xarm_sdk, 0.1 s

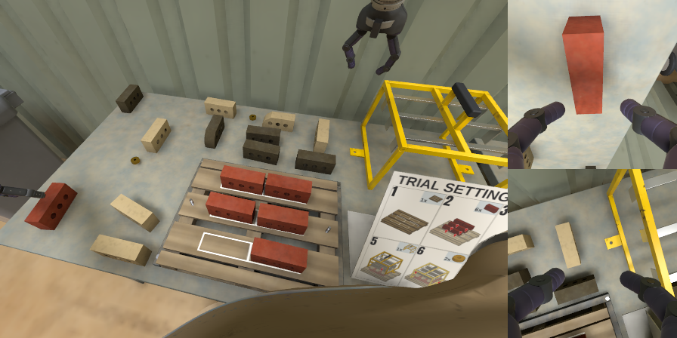R 515 -463 328, 13 -24 -96, -77 -64 6, 53, tips 0 -35 146, 0 35 147. L 549 461 112, 35 -13 -93, 36 93 0, 53, tips 0 35 146, 0 -34 147. Base. Camera 88 -22 612, 57 -19 -80, -31 -95 0
right.set_servo_cartesian([515.2, -462.6, 327.6, 176.7, -15.3, -49.2])
right.set_gripper_position(354)
right.move_thumb(0.0, -34.6, 145.6)
right.move_index(0.0, 34.5, 146.6)
left.set_servo_cartesian([549.1, 461.4, 111.9, 179.9, 22.0, 159.1])
left.set_gripper_position(355)
left.move_thumb(0.0, 35.0, 145.7)
left.move_index(0.0, -34.3, 146.5)
base.move(0.0, 0.0, 0.0)

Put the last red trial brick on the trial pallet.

right.set_servo_cartesian([516.7, -462.7, 323.0, 176.8, -15.5, -49.0])
right.set_gripper_position(353)
right.move_thumb(0.0, -35.4, 145.6)
right.move_index(0.0, 34.3, 146.6)
left.set_servo_cartesian([549.4, 459.1, 108.0, 179.9, 21.9, 159.4])
left.set_gripper_position(357)
left.move_thumb(0.0, 35.5, 145.7)
left.move_index(0.0, -34.4, 146.6)
